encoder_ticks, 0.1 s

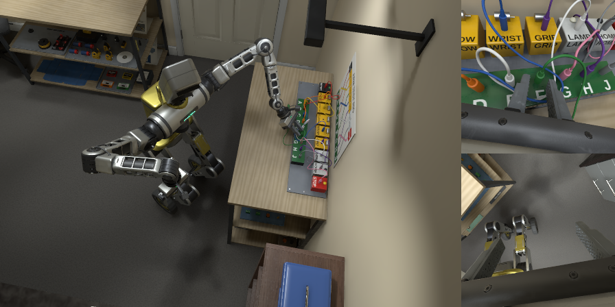R joints -7 126 30 107 -49 96 -148, 340 -318 335, 0 0 -100, 0 -100 0, 110. L joints -39 120 -3 114 3 -30 -57, 489 427 67, 76 12 -64, 16 -99 0, 26. Torso joints 324. Base. Camera 836 -627 1634, -30 39 -87, 77 64 3
1969,3485,2394,3269,1489,3145,363,110,1601,3408,2019,3346,2079,1706,1404,26,324,0,0,2048

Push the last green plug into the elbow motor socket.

1968,3483,2393,3269,1488,3145,362,110,1783,3467,1870,3451,2135,1717,1394,26,324,0,0,2048
